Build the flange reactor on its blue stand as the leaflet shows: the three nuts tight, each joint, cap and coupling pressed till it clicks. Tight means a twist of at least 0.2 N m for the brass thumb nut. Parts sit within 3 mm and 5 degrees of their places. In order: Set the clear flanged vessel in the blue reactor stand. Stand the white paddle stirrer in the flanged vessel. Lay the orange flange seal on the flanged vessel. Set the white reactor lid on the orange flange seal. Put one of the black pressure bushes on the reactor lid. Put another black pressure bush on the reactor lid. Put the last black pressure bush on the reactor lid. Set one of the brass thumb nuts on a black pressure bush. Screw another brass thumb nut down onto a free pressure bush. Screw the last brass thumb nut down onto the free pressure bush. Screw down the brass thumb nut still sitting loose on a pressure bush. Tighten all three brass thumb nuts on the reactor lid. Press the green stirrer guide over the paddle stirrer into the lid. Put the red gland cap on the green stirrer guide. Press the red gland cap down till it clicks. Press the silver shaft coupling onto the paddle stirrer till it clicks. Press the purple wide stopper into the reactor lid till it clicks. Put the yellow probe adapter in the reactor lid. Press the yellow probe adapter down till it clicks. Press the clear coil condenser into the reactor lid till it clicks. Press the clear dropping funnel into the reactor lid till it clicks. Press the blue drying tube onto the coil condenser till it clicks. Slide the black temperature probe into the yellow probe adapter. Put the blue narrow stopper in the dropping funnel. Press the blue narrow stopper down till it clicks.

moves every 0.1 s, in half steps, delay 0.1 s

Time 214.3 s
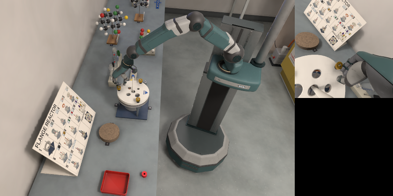C549 R476751500521598502403521490019t515530624i520566626m504563625e569650513

R504478503i504500499
R504458499500500500500
R514450502499500504500i502500500
R529462508499500506500i499501500
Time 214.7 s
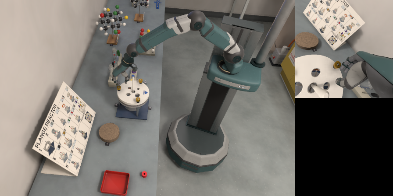C549 R477746501521598502403521491027t515526624i524567625m504568625e572646513

R556482521500502512500i497501501
R580500530500504516500
R598508535499504518500
R600508533499504520500
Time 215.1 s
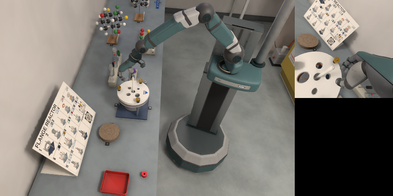C549 R489743506511599501401511493028t515526624i522568626m504568625e584634516

R583508529500504516500
R560508519500504510500
R531506511499502504500
hold
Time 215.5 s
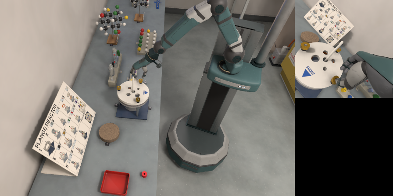C549 R504744511500600500400500496028t515526624i521568626m504568625e593627518

hold
hold
R498506484500496500500
R497514467500492500500
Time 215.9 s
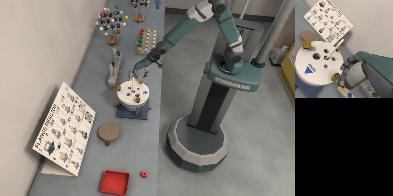C549 R504745511500600500400500496028t515526624i521568626m504568625e593628518

R495522465500492500500
R496528473
R498532484500498500500
R503532492
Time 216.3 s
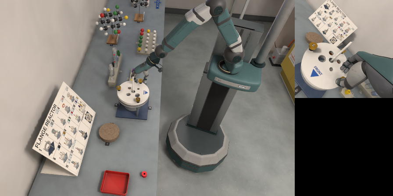C549 R504749505500600500400500492028t515526624i521568626m504568625e589630515

R525520498
R542506506
R526498528500506500500
R499498550500512500500
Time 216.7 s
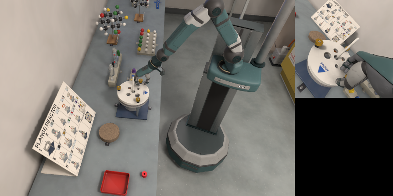C549 R509753505500600500400500491029t515526624i521568626m504571626e590630516

R498502568500514500500m499495499
R505502574500514500500m499490498
R476502551500510498500i498495499m499490497
R438502519500504498500i498489498m500498499
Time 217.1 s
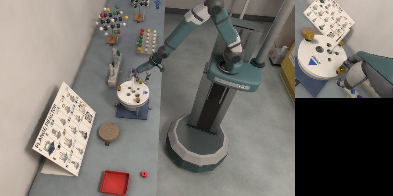C549 R508753516500600500400500500030t515525624i522574626m504568625e589630520

R449502478500496500500i499496499m500501500
R491500452500490500500i500499500
R507496438500486502500
R502498434500486500500t510501501
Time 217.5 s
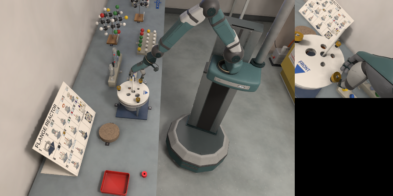C549 R501753512501600500400501496028t503524623i521567625m504567625e586633518

R527500451t517506501i500501500
R561500485t512511499m500501500
R550498528500506502500t502503499
R510498552500510502500t498500500
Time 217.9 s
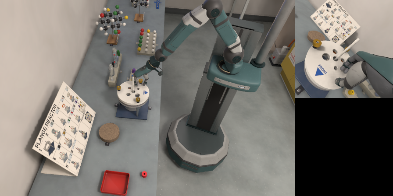C549 R508753505500600500400500491027t519526624i521568625m504568625e590630516

R496502568500514498500t496499500
R508502580500516498500m498491498
R507500560500512500500i499496499m499490498
R494498529500506500500i499490499m499497500
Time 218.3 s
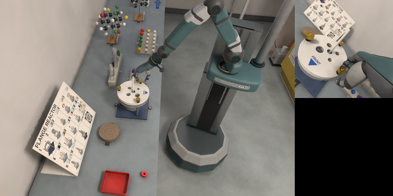C549 R509753517500600500400500500030t515526624i521574626m505568625e590629520

R482500510m499500500
Ri500499500m500502500
hold
hold
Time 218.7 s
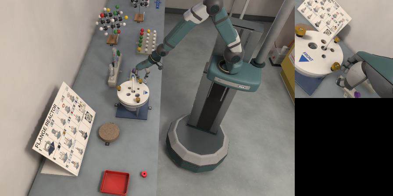C549 R506753519500600500400500502026t515526624i521567625m504567625e589630521

Rt500504500i500495500m500496500
hold
Rt500504500i500495500m500496500
Rt500504500i500496500m500496500
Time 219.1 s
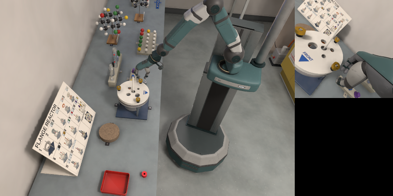C549 R506753519500600500400500502020t515529624i521563625m504564625e589630521

Ri500498500
Rt500499500m500501500
Rt501511497i500491497m500497499
Rt500502500i500499500m500499500
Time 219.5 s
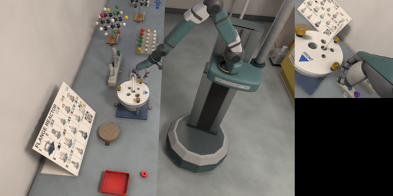C549 R506753519500600500400500502015t515531624i521560625m504562625e589630521

Rt501512497i500492498m500496499
Rt502522491i499487494m500492497
R500500498t499496501i500504501m500500501
R500500488500498500500
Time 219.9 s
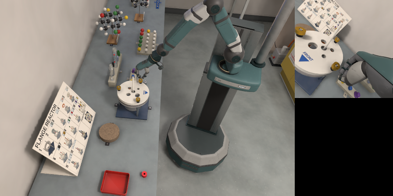C549 R506753519500600500400500502000t516544621i521553623m504556623e589630521

R501500478500496500500
R504500476500494500500
R505500479m500501500
R509500479
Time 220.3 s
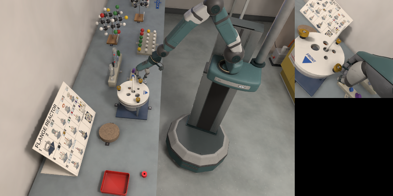C549 R507753517500600500400500500012t515534624i520561626m504560625e589630520

R513500482
R516500484
R516502484i502495499
R513502482500496498500i503492498
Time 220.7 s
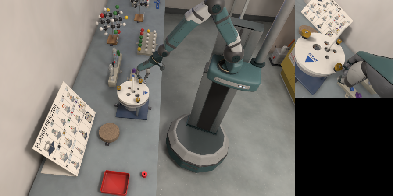C549 R509752516500600500400500500016t515533624i519568627m504560625e591629520

Ri503489497
R507502483i503486496
Ri503484496
R508502485500498500500i502483496
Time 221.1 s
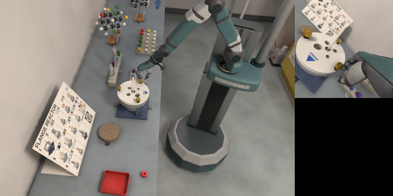C549 R509752516500600500400500500016t515533624i519568627m504560625e591629520

R509502495500500500500i502482495
R505502505500502498500i502482495
R493502503i501485495
R480500499i500497499
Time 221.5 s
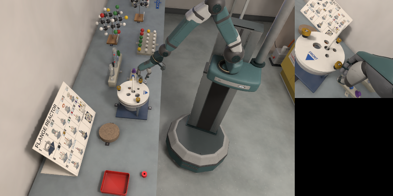C549 R509753517500600500400500501008t515533624i522551622m504560625e590629520

R481500489500496500500i501505502
R493500481i501511505
R501502478500496502500i502516506
R504502476i502519507
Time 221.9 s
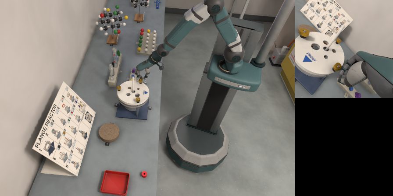C549 R507752517501600500400501500005t515533624i521545620m504560625e590630520

R507504479502496500500i502521507
R510506485i502524507
R510508487i502526507
R510510489i503526506
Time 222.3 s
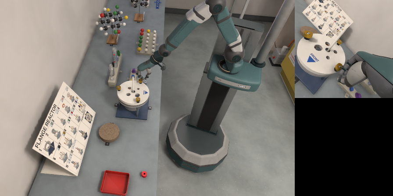C549 R509751516499600500400499499007t515533624i520550622m504560625e591629519

Ri503525505
Ri503524504
Ri503523504
Ri504523504
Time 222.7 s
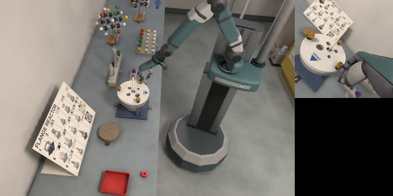C549 R511751515499600500400499499011t515533624i520558624m504560625e592628519

R493512491t500494500i505530503m500507500
R493512503500502498500t500492500i505533502m500508500
R492506513500504498500i506535501
R490488513i506535501
R487468508i505534500
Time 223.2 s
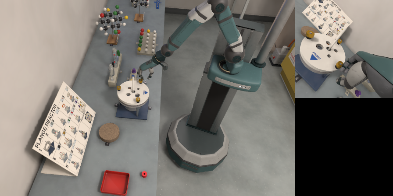C549 R512751517500600500400500501025t515526624i522564625m504568625e593627520

R489454494500498500500i504531500
R502460476500494498500i501511499
R514476449500488500500i496482501
R517492426500482500500i496475500
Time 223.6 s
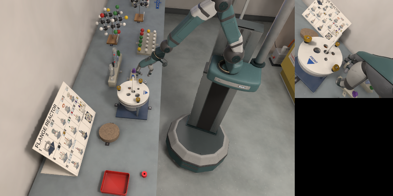C549 R511743514500600501400500498041t515525624i525593625m504568625e599624519

R514500405500478500500i497480500
R510502394500478500500i499490499
R494502390498478500500
R476504391498478500500
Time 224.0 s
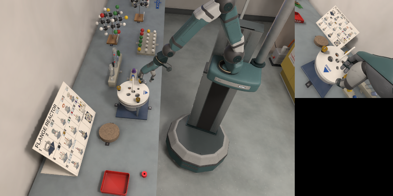C549 R514743495500600501401500483029t515525624i521569626m504568625e599625512

R457506398500482500500
R449508409500486500500
R452506428498490500500
R463506450500494500500
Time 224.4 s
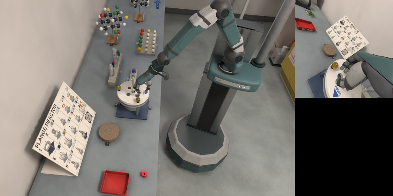C549 R505744476501600501404501471028t515525624i521568625m504568625e591630505

R482504473
R494502489500498502500
hold
hold
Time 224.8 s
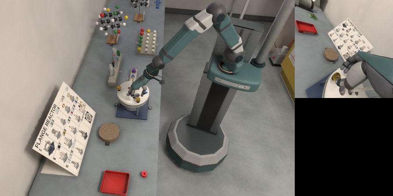C549 R501745471500600501405501468028t515525624i521568625m504568625e589632504

R504506484498498500500t500499500
R505514468498496500500t501506499i499495499m500497499
R505522464500494500500t500499500i500499500m500499500
R504526472500496500500t501509498i500494499m500496499
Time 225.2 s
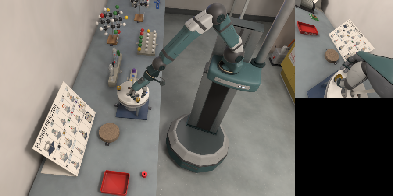C549 R502747467500600500406500467024t515527624i521566625m504567625e588634501

R502528484t500498501i500502501m500501501
R505530495
R525520506500500502500
R540508518m500501500
